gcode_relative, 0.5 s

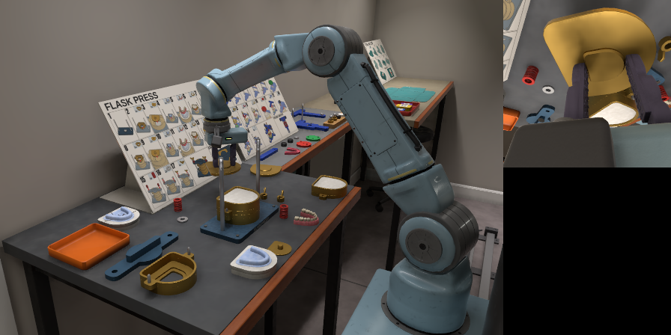R 619 -86 98, 0 0 -100, -68 -73 0, 35. Camera 4 786 483, 47 -81 -35, -86 -51 0

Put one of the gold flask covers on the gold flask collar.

G91 G1 X-76.2 Y78.7 Z11.9 A-0.1 B-0.1 C-39.2 S25.2
